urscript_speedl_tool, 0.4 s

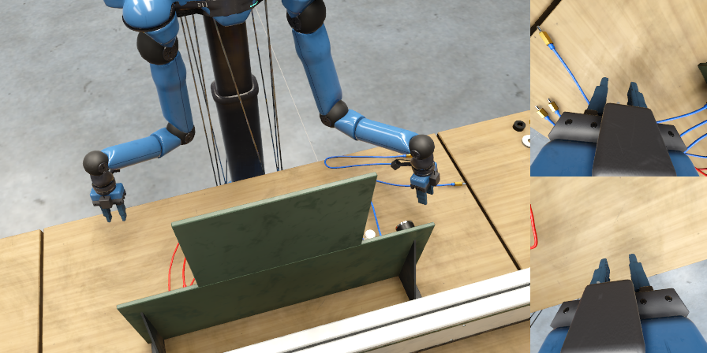R -562 1341 794, 2 97 -26, -100 0 -7, 37. L 454 1373 859, 23 96 -17, -58 -1 -81, 37. Base. Camera 1473, -5 82 57, 100 6 0

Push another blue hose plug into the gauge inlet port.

speedl(in_tool([0.000, 0.000, 0.000, 0.00, 0.00, 0.00]), a=5) # right
rq_move(153) # right
speedl(in_tool([0.086, -0.251, 0.032, 0.30, 0.07, -0.86]), a=5) # left
rq_move(153) # left
set_base([0.000, 0.000, 0.000])
